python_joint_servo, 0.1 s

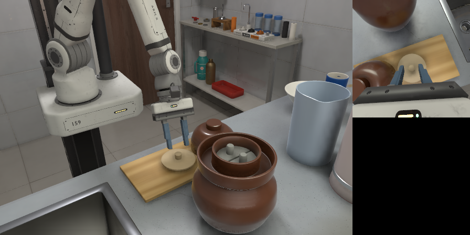R joints -32 26 133 -84 17 124, 471 178 875, 41 -9 -91, -20 -98 1, 38. Torso joints 500. Camera 1068 -143 1336, -77 41 -49, 49 87 -4
arm.servo_j([-0.556, 0.459, 2.328, -1.472, 0.301, 2.172])
arm.gripper.move(0.038)
torso.move(0.500)

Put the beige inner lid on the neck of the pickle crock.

arm.servo_j([-0.555, 0.516, 2.327, -1.651, 0.300, 2.360])
arm.gripper.move(0.033)
